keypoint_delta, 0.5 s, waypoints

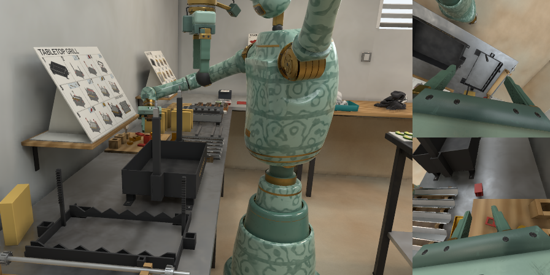R -253 388 1519, 10 67 -74, -99 -2 -15, 46. L -12 50 835, 0 100 0, 16 0 -99, 110. Base. Camera 484, 1 27 96, 100 -3 0

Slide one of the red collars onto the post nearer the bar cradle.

R523510591439500480440500524 L501500500499499499499499499 B500500500
